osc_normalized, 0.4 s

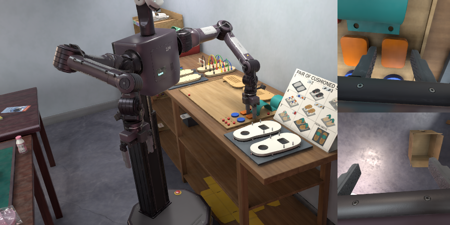R 388 -475 266, 0 0 -100, 0 100 0, 110. L 351 428 27, 0 0 -100, 87 -50 0, 54. Base. Camera 1259 -1213 953, -62 66 -42, 76 64 -13

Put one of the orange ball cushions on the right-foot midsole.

[0.000, 0.000, 0.000, 0.000, 0.000, 0.000, -1.00, 0.000, 0.000, 0.000, 0.000, 0.000, 0.000, 0.33, 0.000, 0.000, 0.000]
